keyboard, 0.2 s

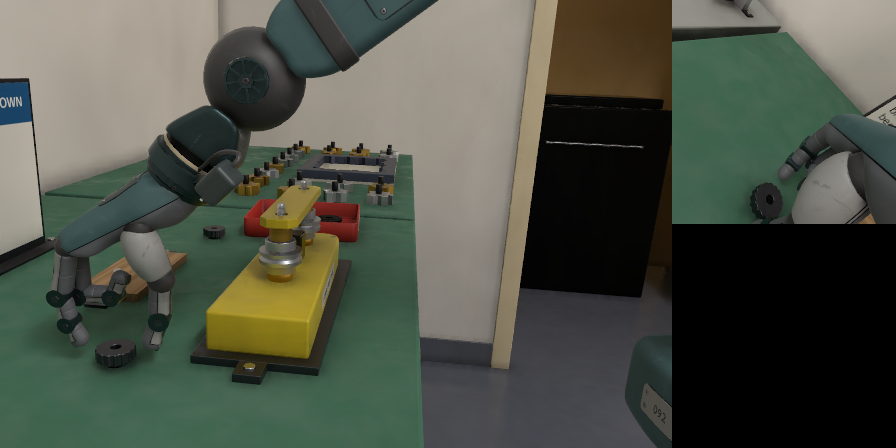R -174 216 427, 0 100 0, -100 0 3, 28, tips 15 17 124, 15 77 125, 7 44 74. Camera 245, 1 26 96, 100 -4 0

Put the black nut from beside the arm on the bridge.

> d1 f9 x1
